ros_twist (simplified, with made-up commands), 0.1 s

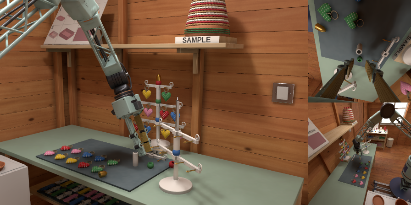R 870 -11 93, 5 -42 -91, 99 15 -1, 49. Base. Camera -80 -737 510, 80 57 -17, 58 -81 1

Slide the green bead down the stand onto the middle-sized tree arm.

twist: {linear: {x: 0.003, y: -0.026, z: -0.059}, angular: {x: 0.01, y: 0.01, z: 0.06}}
gripper: {position: 0.049}
cmd_vel: {linear: {x: 0.000, y: 0.000}, angular: {z: 0.00}}
